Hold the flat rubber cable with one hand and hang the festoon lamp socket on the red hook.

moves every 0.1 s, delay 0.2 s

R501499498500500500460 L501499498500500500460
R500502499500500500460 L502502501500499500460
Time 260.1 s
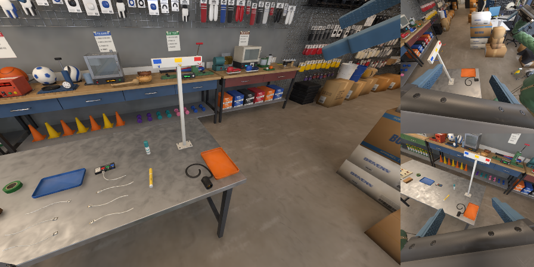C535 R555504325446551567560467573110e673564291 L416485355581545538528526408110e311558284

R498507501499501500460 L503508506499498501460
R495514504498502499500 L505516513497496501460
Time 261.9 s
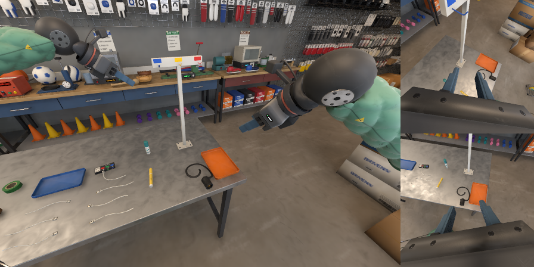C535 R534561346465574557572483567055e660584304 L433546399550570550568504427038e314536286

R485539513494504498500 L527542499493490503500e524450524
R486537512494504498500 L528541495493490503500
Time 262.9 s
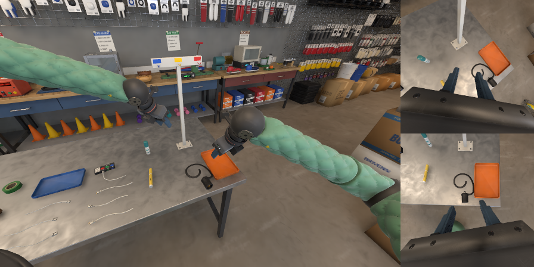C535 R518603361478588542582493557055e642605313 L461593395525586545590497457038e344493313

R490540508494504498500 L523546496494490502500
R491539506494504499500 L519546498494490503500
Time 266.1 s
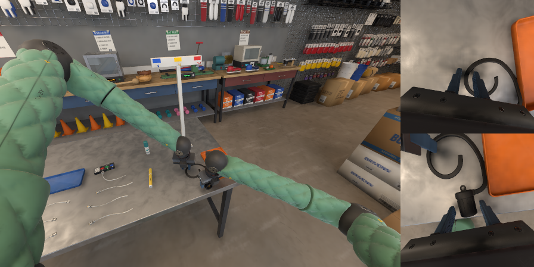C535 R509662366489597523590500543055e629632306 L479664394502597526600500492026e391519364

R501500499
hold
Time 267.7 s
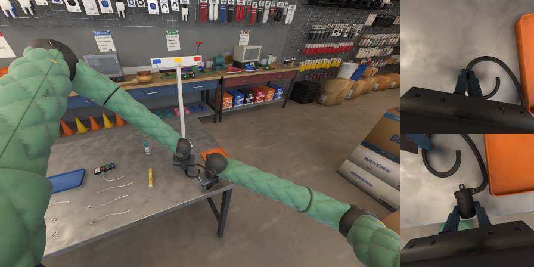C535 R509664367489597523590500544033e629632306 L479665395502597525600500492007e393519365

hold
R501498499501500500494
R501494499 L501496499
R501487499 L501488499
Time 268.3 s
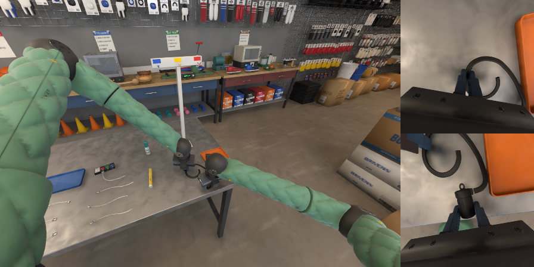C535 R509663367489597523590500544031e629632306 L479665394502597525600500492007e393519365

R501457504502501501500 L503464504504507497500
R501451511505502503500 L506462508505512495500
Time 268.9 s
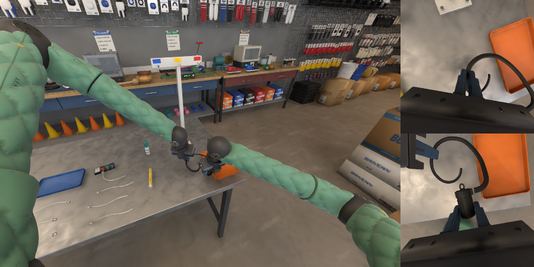C535 R509640371486594530591501541031e629623312 L482646398513594531597494476007e384509357

R503447524509503505500 L510462511507516492500e489486486
R503447526509503505500 L510462512507517492500
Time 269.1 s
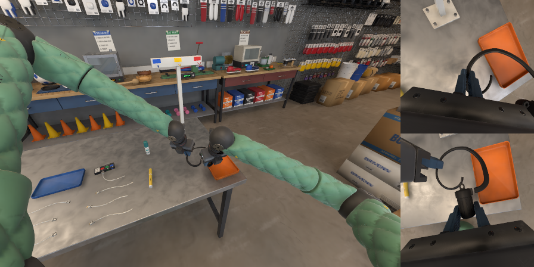C535 R510629376483592536592501539031e630619315 L483639400522592533593491464007e380505353

R504448527509503506500 L511462514507517493500
R505450529510503506500 L511464514507516493500e492496493
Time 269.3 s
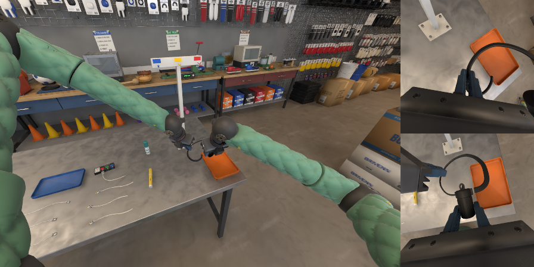C535 R510615383480588543593502537031e629612319 L486629404534588535586487450007e375500347

R505452531510503505500 L512465514507516492500e488505495
R504455531509503505500 L511467515507516492500e491506497
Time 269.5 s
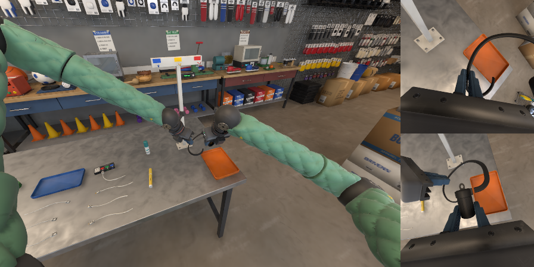C535 R511604389478584549593504535031e630608321 L488621407542584534578486439007e373498344

R504455531509503505500 L512467516508515493500e492509499
R506455532509503505500 L513467515508513493500e482527502
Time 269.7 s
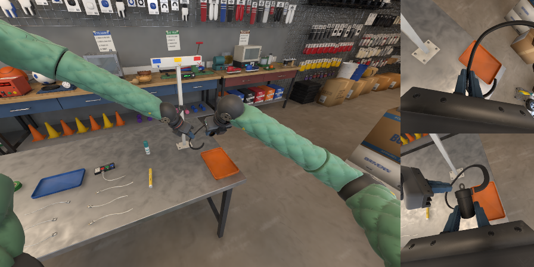C535 R511598394477581554594505534031e629607322 L490616409548581533572485432007e370499343

R506453533509503505500 L513465516509511491500e475541504
R505452534509503505500 L511465518510509490500
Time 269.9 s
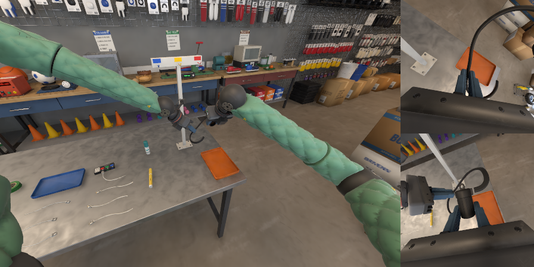C535 R512588401475577559595506532031e629603324 L492609413556576532563485424007e369498342

R504452534510503506500 L511464519512506489500
R506452533510503506500 L512464518512503488500
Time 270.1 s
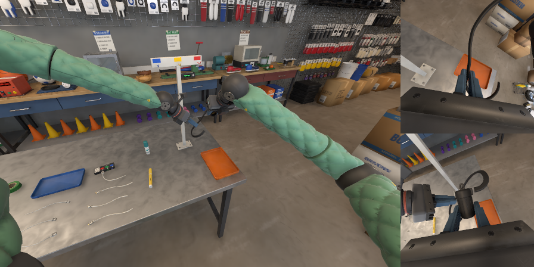C535 R513579408474572564595508531031e627599326 L494602417563571531556486418007e363505341

R507452532509503505500 L514463518513500487500
R506453530509503505500 L514465517513498487500
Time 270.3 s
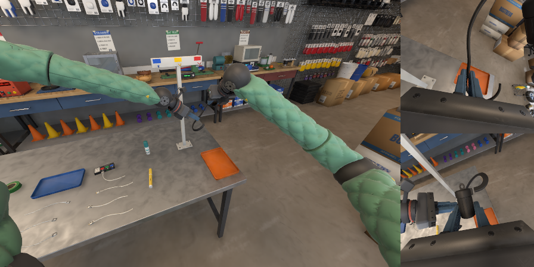C535 R515567417472565570595510529031e626594329 L497594422571561534550490414007e359512340

R503456528509503505500 L514466515512498488500e524473505
R500462523508503504500 L511470513511498489500e527472505
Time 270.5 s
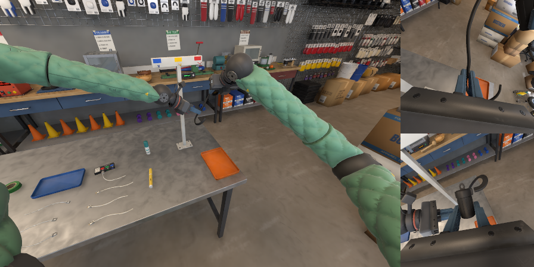C535 R516560422472562573595511528031e625592330 L499588426575554538550492414007e359511340

R496467519507502503500 L508474511510498490500e524481506
R495472515506502503500 L505480509508498492500e516493508
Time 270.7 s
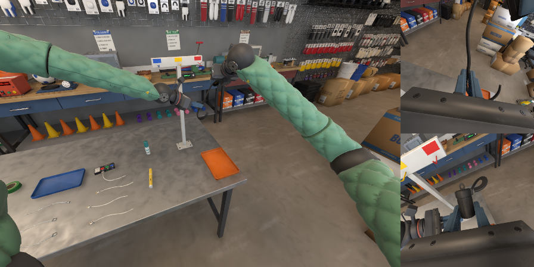C535 R516549430471555578596513526031e621587333 L502579431580541545550496414007e367497339

R495479510504501502500 L504485506505498494500e510502509
R497484507503501502500 L503489503504499496500e507505509
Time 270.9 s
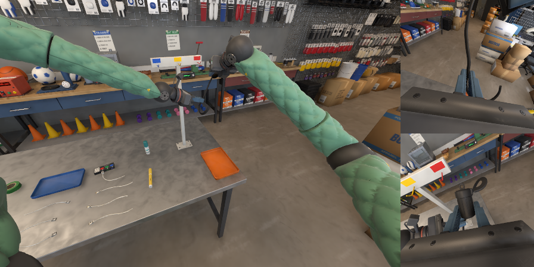C535 R515542435471551581596514525031e618584335 L503574433581532548551498414007e370493339

R500489503 L503492501503499498500e506507509
R501494500 Le504508508
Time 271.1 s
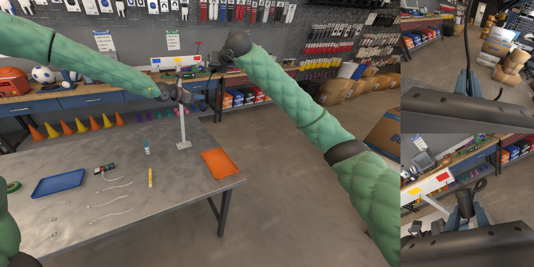C535 R514539436471549582596515525031e617583336 L503572435582528550552499415007e370493339

R502497498501500500500
hold
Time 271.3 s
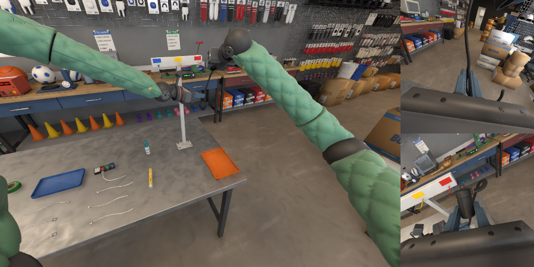C535 R514537438471548583596515525031e617582336 L504571436582526551553499415007e372492339

hold
hold
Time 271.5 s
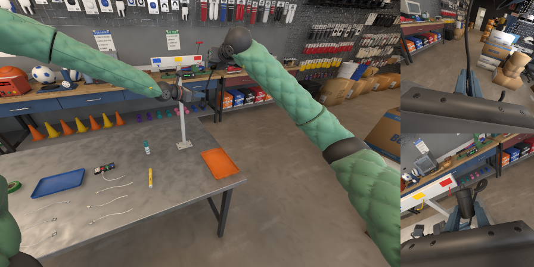C535 R514537438471547583596515525031e617582336 L504571436582525551553500415007e372492339

hold
R500498498 L501498497
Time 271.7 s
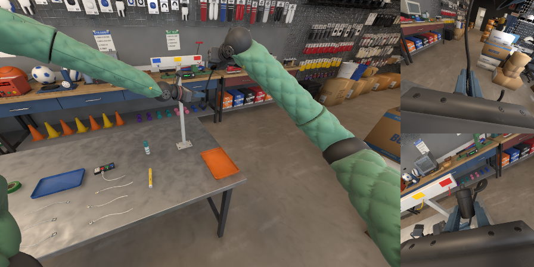C535 R514537438471547583596515525031e617582336 L504571436582525551553500415007e371492339

R500498498
hold
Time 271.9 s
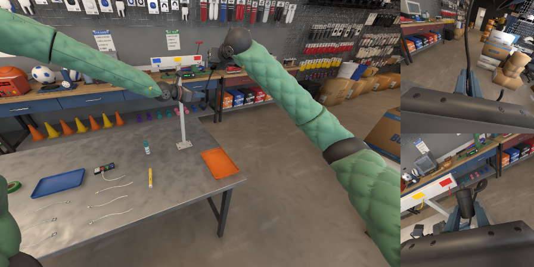C535 R514537438471547583596515525031e617582336 L504571436582525551553500415007e372492339

hold
R495499497
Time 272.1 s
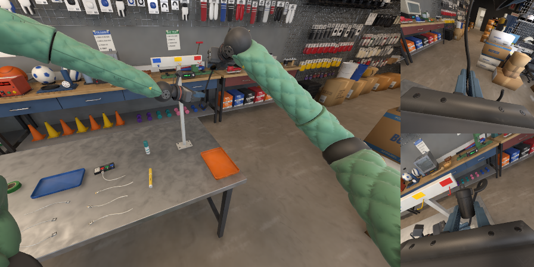C535 R513537438471547583596515525031e617582336 L504571435582525551553500415007e372492339

R488500496499500500500
R480501494
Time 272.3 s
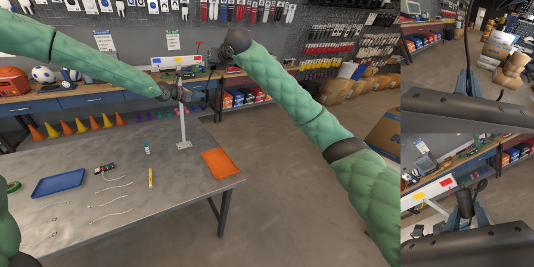C535 R513537438471547583596515525031e616582336 L504571435582525551553500415007e372492339

R477501494499500499500
R478502495499500499500
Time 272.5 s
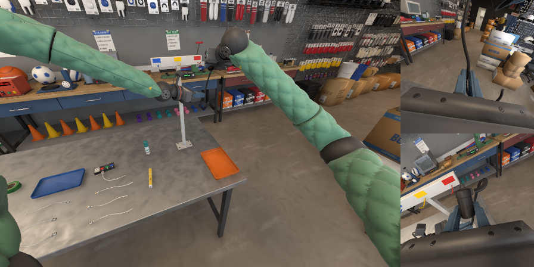C535 R510537437471548583596515525031e615582337 L504571435582525551553500415007e371492339

R483502496
R489505500499499500500
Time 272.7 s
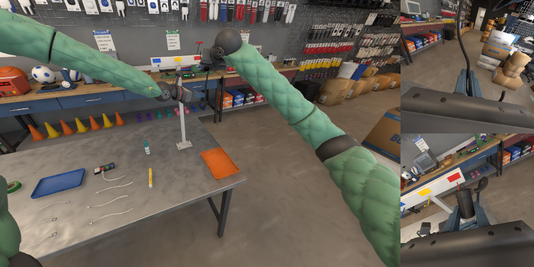C535 R505538436472549583596515524031e612581339 L504571435582525551553500415007e372492339

R496506503
R500506504
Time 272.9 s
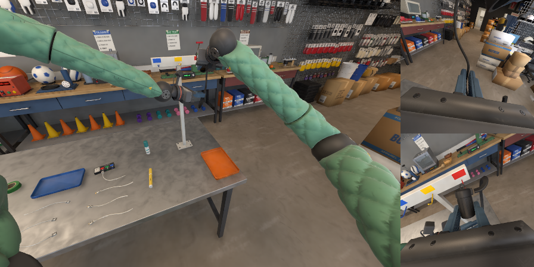C535 R501540436471550582596514525031e609581340 L504571435582525551553500415007e372492339

R501504503 L502499497
R500501501
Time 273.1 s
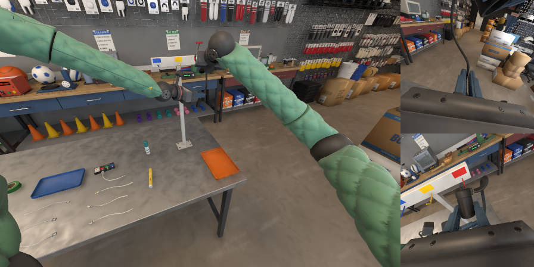C535 R501541437471550582596515525031e608582340 L504571435582525551553500415007e372492339

R500499499
hold
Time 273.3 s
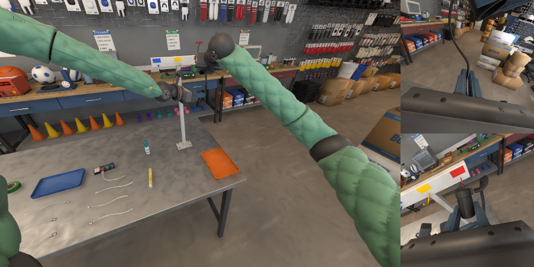C535 R501542438471550582596515525031e608582340 L504571435582525551553500415007e372491339

hold
hold
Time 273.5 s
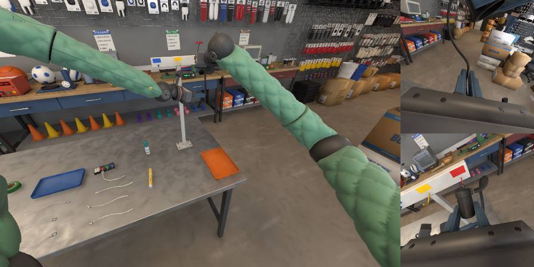C535 R500542438471550582596515525031e608583340 L504571435582525551553500415007e372491339

R501498499 L502498498
hold
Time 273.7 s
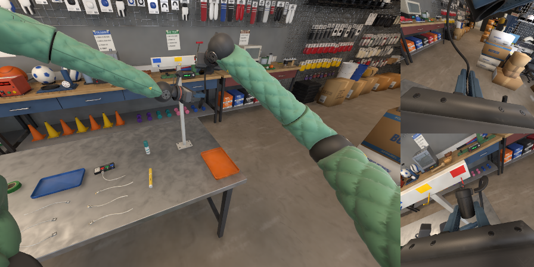C535 R501542438471550582596515525031e608583340 L504571435582525551553500415007e372491339

R502497499
hold
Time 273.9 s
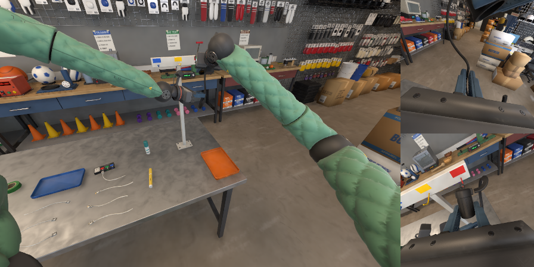C535 R501542438471550582596515525031e608583340 L504571435582525551553500415007e372492339

hold
hold
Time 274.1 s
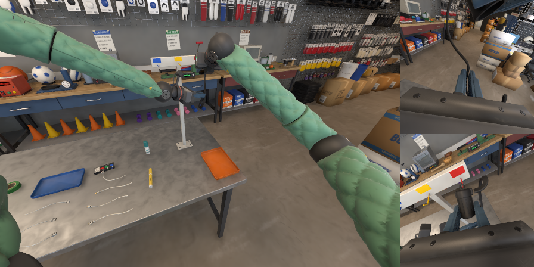C535 R501542438471550582596515525031e608582340 L504571435582525551553500415007e372492339

hold
hold
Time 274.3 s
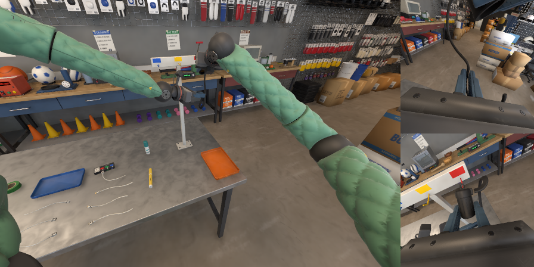C535 R501542438471550582596515525031e608582340 L504571435582525551553500415007e372492339

R500500500
R500502501499501500500
R500503502
R500502501
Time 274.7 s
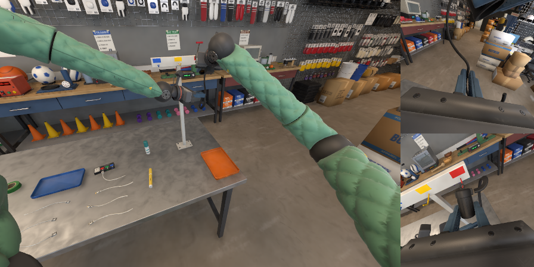C535 R501542439471550582596515525031e608583340 L504571435582525551553500415007e372492339

R499502501
R499502501501500501504
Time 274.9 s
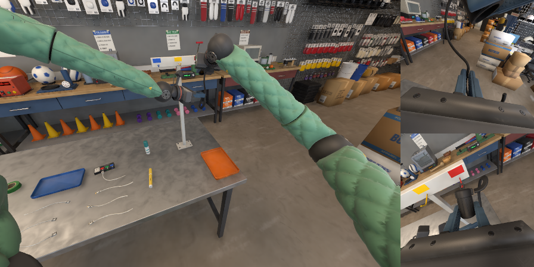C535 R501543440472551581596515524032e607583340 L504571435582525551553500415007e372492339

R499502502503500502504
R499502503506500502504
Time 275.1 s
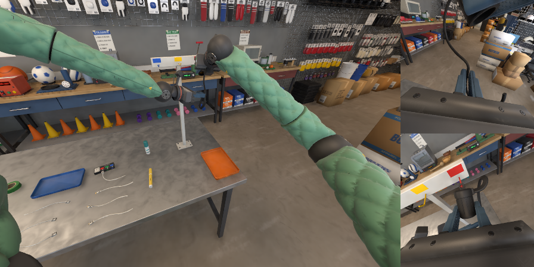C535 R500544440472551581596515524035e607583340 L504571435582525551553500415007e372492339

R499502504508500503504
R499503505509500504500
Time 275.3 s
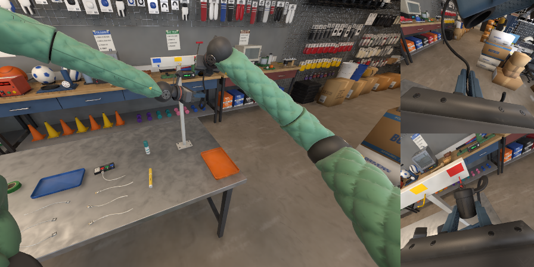C535 R500545441471549582596516524036e607584340 L504571435582525551553500415007e372492339

R498502505509499504504
R498501504508500503500
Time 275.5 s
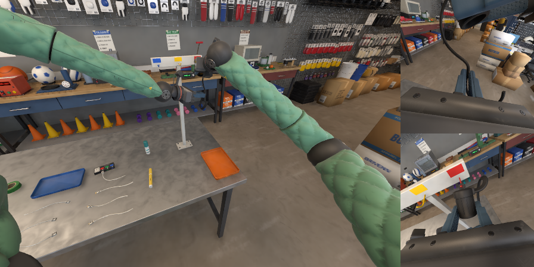C535 R499546442470544585596516525037e607587339 L504571435582525551553500415007e372492339

R499500502506500502500
R499499501504500502504
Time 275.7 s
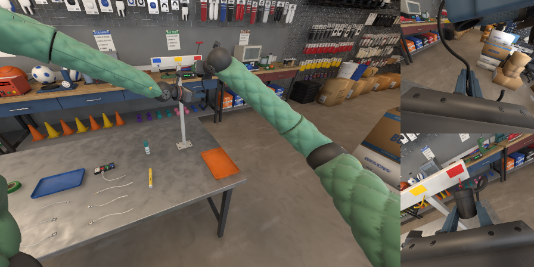C535 R499547443469538587595517527038e607591338 L504571435582525551553500415007e372492339

R500499500502500501500
hold
